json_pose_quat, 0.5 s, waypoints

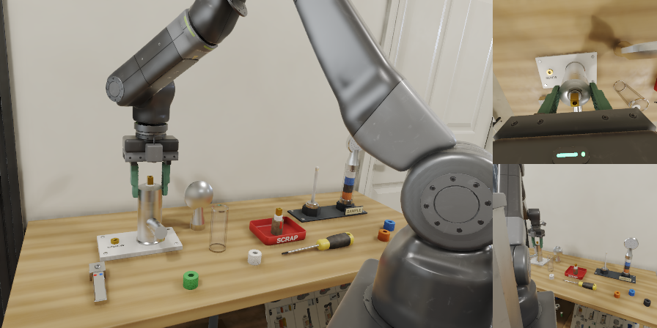R 640 -45 133, 0 0 -100, -55 -83 0, 53. Base. Camera 91 495 415, 48 -84 -26, -85 -51 8
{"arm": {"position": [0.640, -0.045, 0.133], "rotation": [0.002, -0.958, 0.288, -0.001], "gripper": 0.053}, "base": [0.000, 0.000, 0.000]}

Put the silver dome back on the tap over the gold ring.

{"arm": {"position": [0.640, -0.044, 0.132], "rotation": [0.000, -0.956, 0.293, 0.002], "gripper": 0.070}, "base": [0.001, 0.000, -0.001]}
